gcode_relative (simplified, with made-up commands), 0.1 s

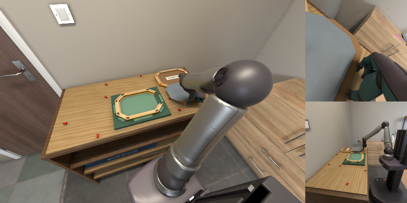R 330 -388 40, 0 0 -100, -20 -98 0, 31, tips 15 15 125, 15 79 126, 6 43 74, -10 40 66, -21 39 60. Base. Camera 10 113 603, 59 -34 -73, -49 -87 0

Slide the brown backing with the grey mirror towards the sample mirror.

G91 G1 X13.5 Y-2.7 Z-0.1 A0.0 B0.0 C0.0 S30.0
